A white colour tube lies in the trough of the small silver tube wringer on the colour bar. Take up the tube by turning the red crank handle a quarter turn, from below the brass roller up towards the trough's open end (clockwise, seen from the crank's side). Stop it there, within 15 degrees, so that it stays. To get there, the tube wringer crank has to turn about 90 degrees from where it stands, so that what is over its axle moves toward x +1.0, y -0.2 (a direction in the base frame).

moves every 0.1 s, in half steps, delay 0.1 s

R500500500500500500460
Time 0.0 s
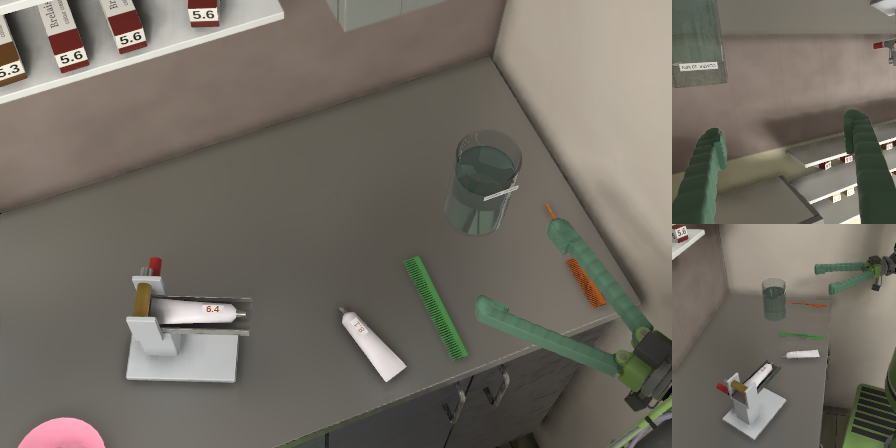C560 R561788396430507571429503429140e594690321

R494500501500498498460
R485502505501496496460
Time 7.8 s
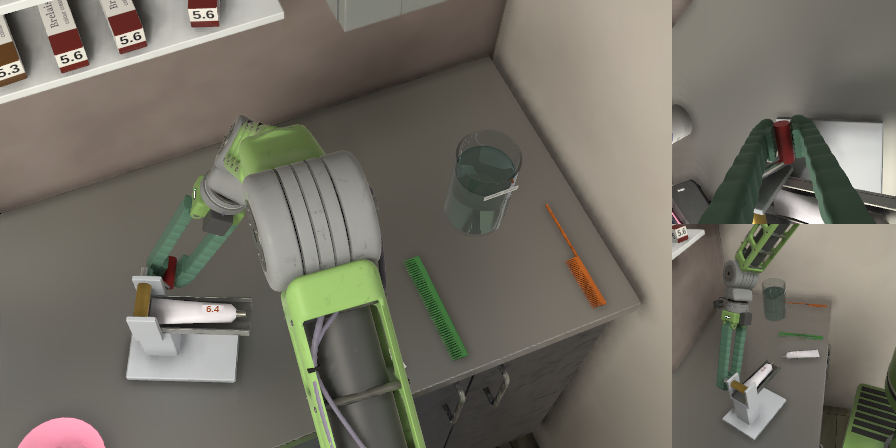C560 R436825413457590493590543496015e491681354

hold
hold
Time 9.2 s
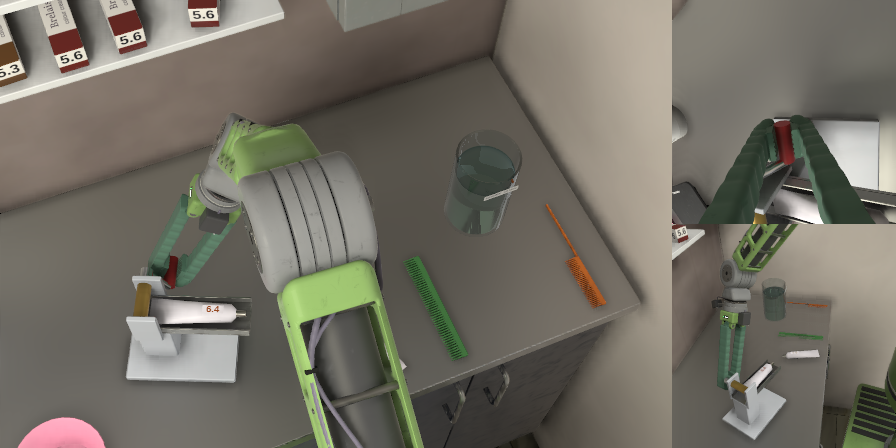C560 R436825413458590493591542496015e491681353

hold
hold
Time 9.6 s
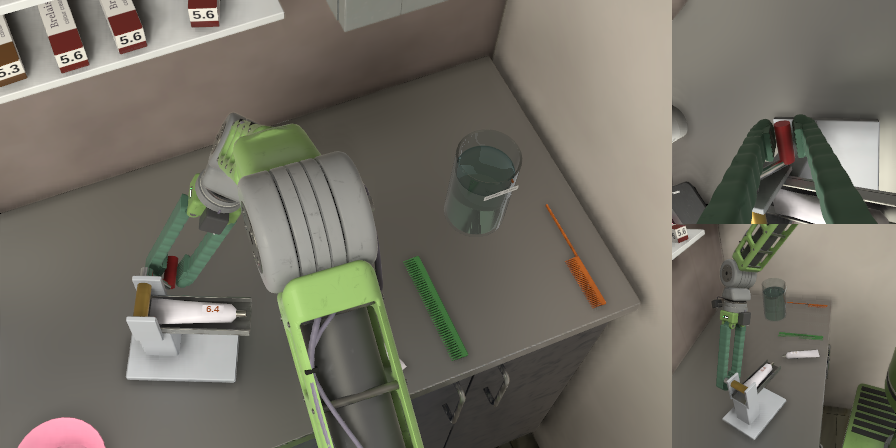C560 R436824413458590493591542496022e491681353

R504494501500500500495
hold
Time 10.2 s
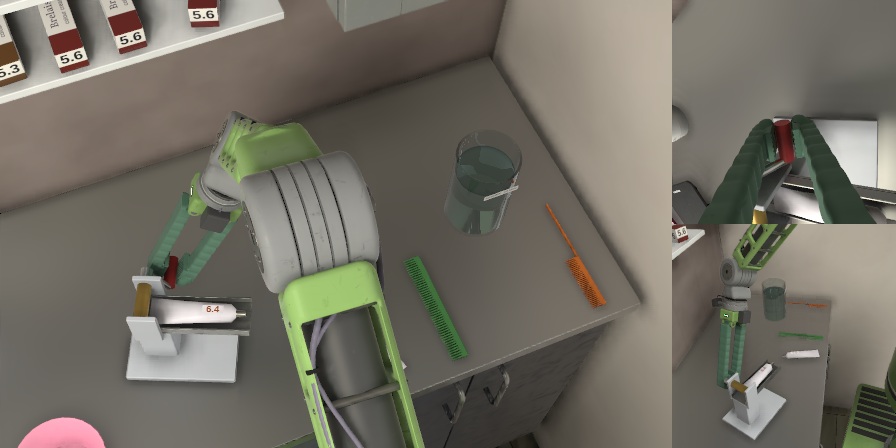C560 R436824413458590493591542496017e491681353

R500500500500500500509
hold
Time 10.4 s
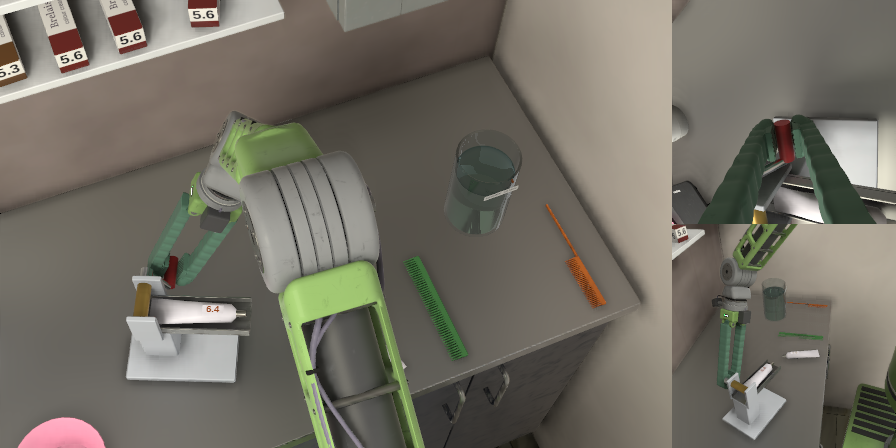C560 R436824413458590493591542496017e491681353

hold
hold
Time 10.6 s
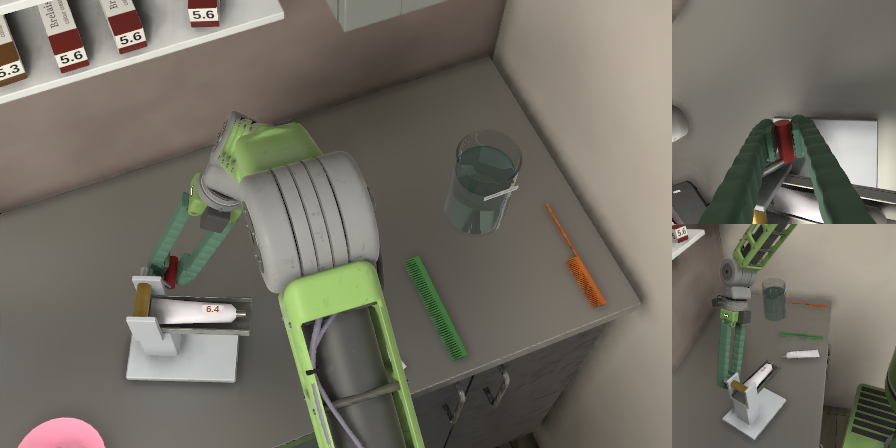C560 R436824413458590493591542496018e491681353

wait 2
R502498500501500496500
R504498499500500490500
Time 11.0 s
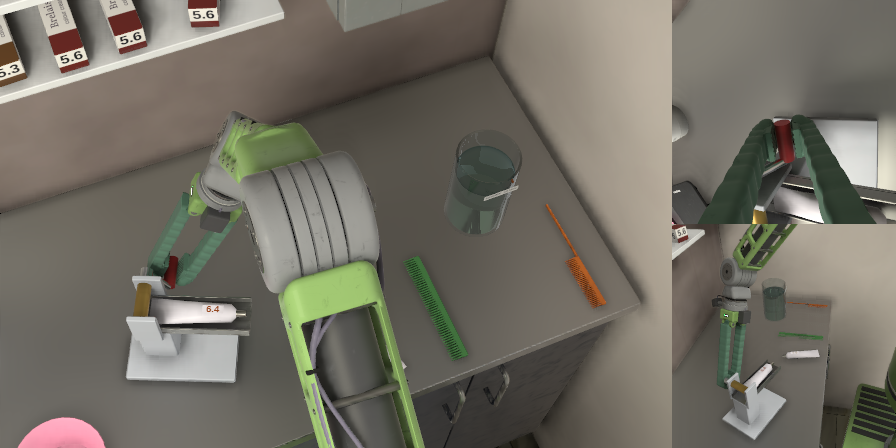C560 R436824413459591493591541496018e491680353

R508494499500500480500
R513492498499500473500
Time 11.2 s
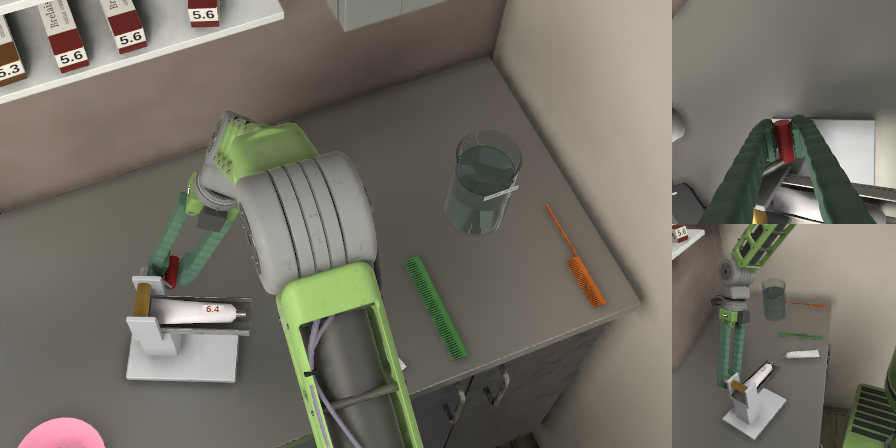C560 R437823413466594493594534496018e489680352

R514488499499500473500
R516482499498500477500
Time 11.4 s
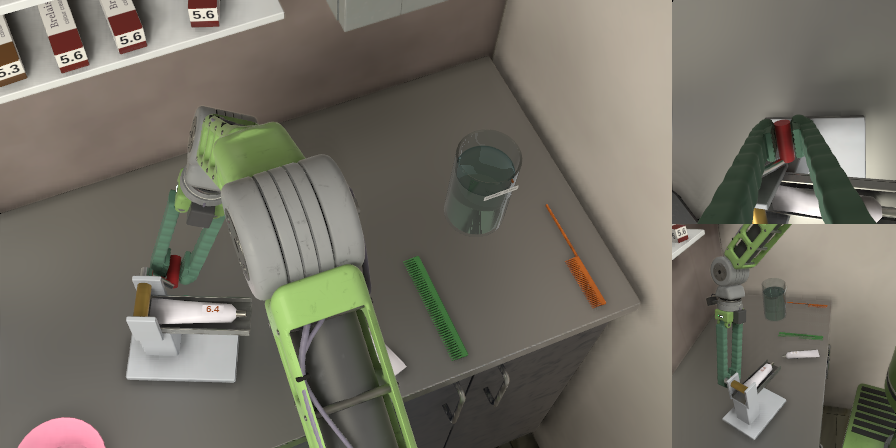C560 R439822413476597492597523496018e485680350

R518476499501500486500
R516472499
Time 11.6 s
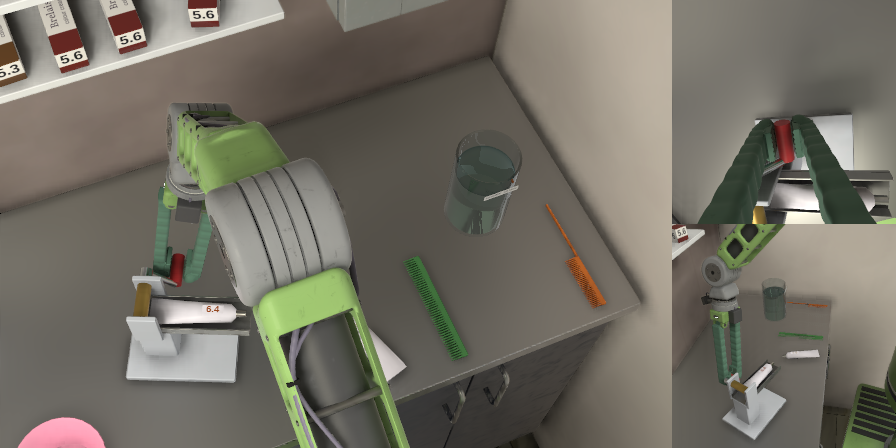C560 R440821413482598492598518496018e484679349

R514466501500500500500
R510466500498500500507
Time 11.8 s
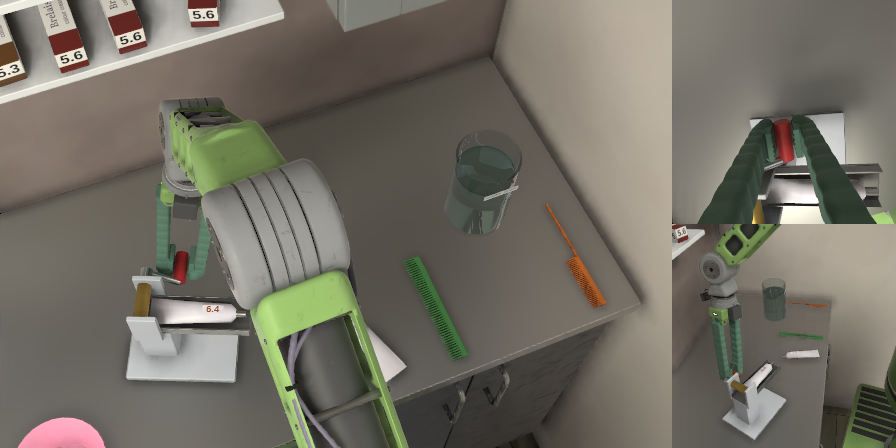C560 R442816413483598492598517496019e485676348

R506470499
R504474499
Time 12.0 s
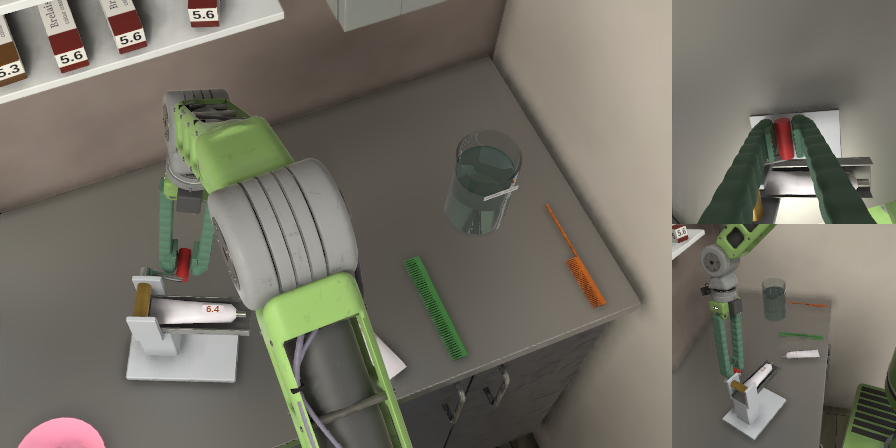C560 R443814413483598492598517496018e486674347

R502480500500500502510
R500492500
